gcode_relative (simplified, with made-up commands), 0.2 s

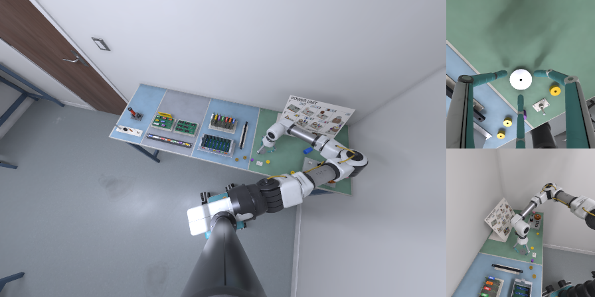R 333 -418 877, 0 0 -100, -99 13 0, 69, tips 0 -41 199, 35 21 200, -36 21 199. Base. Camera 34 -27 1927, 35 -9 -93, -27 -96 -1

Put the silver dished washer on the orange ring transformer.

G91 G1 X-0.2 Y-0.2 Z-8.5 A-0.3 B-0.1 C0.2 S69.9
